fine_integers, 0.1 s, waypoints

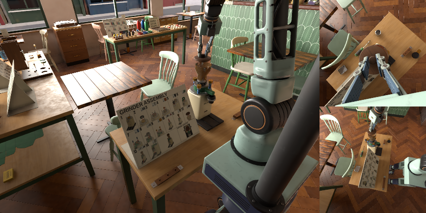R 511 -244 422, 28 -17 -95, -53 -85 0, 22. Base. Camera -136 486 734, 68 -46 -57, -58 -82 -3
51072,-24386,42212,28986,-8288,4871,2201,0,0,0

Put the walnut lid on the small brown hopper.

51038,-25751,40250,29106,-7837,4966,1240,33,-88,8
